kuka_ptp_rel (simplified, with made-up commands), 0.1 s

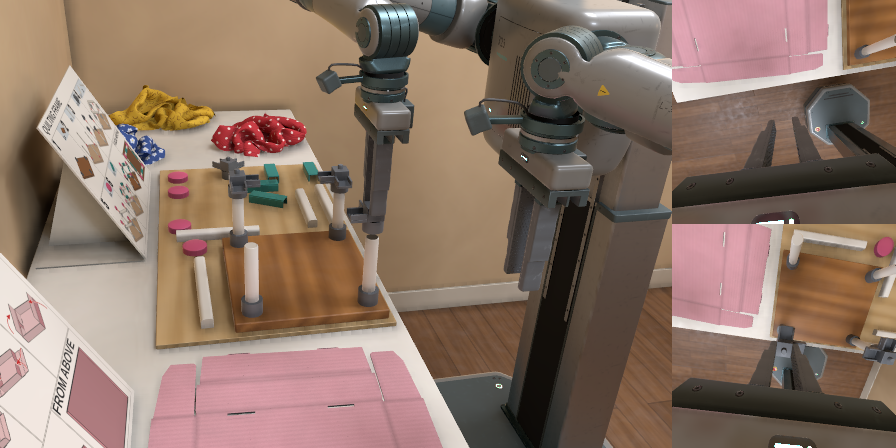R joints 106 -9 -93 96 -75 83 -77, 430 194 205, 0 -1 -100, 0 -100 1, 27. L joints 86 94 -66 141 106 -102 47, 313 450 221, 0 0 -100, -2 -100 0, 31. Torso joints 694. Base. Camera 713 1100 640, -21 -87 -45, -97 22 4

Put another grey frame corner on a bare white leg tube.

R: GRIP(0.0)
L: PTP_REL {A1 0.00, A2 0.04, A3 -0.01, A4 -0.01, A5 -0.01, A6 0.02, A7 -0.05}
